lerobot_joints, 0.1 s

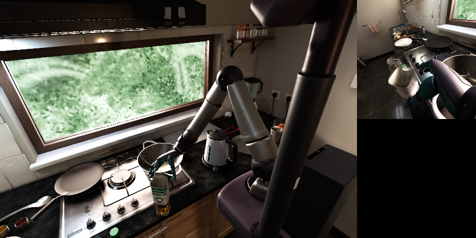R joints -2 38 16 115 77 47 -85, 380 288 175, -54 47 -70, 66 75 1, 96, tips 15 -12 123, 21 103 125, 4 107 125, -12 107 121, -28 104 102. Torso joints 786. Base. Camera -197 498 790, 78 -43 -46, -50 -86 -5
{"j1.pos": -1.6, "j2.pos": 38.1, "j3.pos": 15.8, "j4.pos": 115.0, "j5.pos": 76.8, "j6.pos": 46.8, "j7.pos": -84.9, "grip.pos": 100, "thumb_x.pos": 14.6, "thumb_y.pos": -12.4, "thumb_z.pos": 122.9, "index_x.pos": 21.1, "index_y.pos": 103.4, "index_z.pos": 125.0, "middle_x.pos": 3.6, "middle_y.pos": 106.8, "middle_z.pos": 125.0, "ring_x.pos": -12.3, "ring_y.pos": 106.5, "ring_z.pos": 121.3, "little_x.pos": -27.9, "little_y.pos": 104.0, "little_z.pos": 102.4, "t1.pos": 786.2, "forward.pos": 0.0, "left.pos": 0.0, "turn_left.pos": 0.0}

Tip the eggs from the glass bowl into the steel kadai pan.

{"j1.pos": -1.1, "j2.pos": 33.6, "j3.pos": 12.4, "j4.pos": 112.0, "j5.pos": 70.8, "j6.pos": 52.6, "j7.pos": -76.8, "grip.pos": 100, "thumb_x.pos": 14.7, "thumb_y.pos": -12.4, "thumb_z.pos": 123.3, "index_x.pos": 21.6, "index_y.pos": 106.6, "index_z.pos": 123.4, "middle_x.pos": 3.6, "middle_y.pos": 106.6, "middle_z.pos": 124.8, "ring_x.pos": -12.2, "ring_y.pos": 106.6, "ring_z.pos": 121.3, "little_x.pos": -27.9, "little_y.pos": 104.2, "little_z.pos": 102.4, "t1.pos": 785.7, "forward.pos": 0.1, "left.pos": 0.3, "turn_left.pos": 0.0}
